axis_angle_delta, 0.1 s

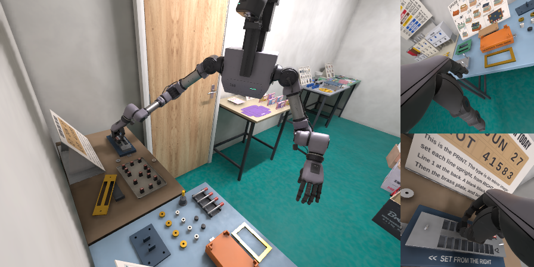R 407 -698 67, 0 0 -100, 71 -71 0, 3, tips 15 34 124, 22 60 125, 5 45 63, -12 42 56, -28 40 51. L 487 386 198, 0 0 -100, -100 0 0, 96, tips 15 12 123, 26 -105 124, 5 -106 125, -16 -106 122, -40 -102 103. Base. Camera 1214 162 795, -81 -29 -51, -38 92 8

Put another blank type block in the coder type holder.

right position: 0.0 0.0 -0.4; rotation: -0.90 -0.44 0.06 0.1; gripper: 0.0; thumb: 0.2 0.9 -0.2; index: -0.1 -0.9 -0.3; middle: 0.0 0.0 0.0; ring: 0.0 0.0 0.0; little: 0.0 0.0 0.0
left position: 0.0 0.0 0.0
base: 0.0 0.0 0.0
